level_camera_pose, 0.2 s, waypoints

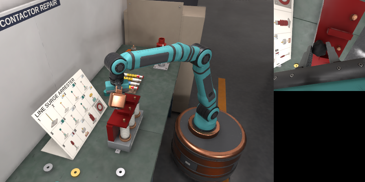R -102 670 806, -1 100 0, 98 1 20, 36. Camera 878, -1 60 80, 100 1 0
R475668451499600500598501520036

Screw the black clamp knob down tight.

R474668451500600500593500463000
